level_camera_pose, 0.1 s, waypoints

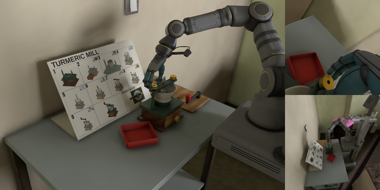R 67 457 867, 0 100 0, -71 1 -71, 32, tips 13 16 105, 18 61 105, 4 61 105. Base. Camera 640, 2 50 86, 100 -5 0
R517614467500600500429501429032t500500500i500500500m500500500 B500500500

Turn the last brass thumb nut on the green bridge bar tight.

R517615467501600499479500402032i500501500 B500499500
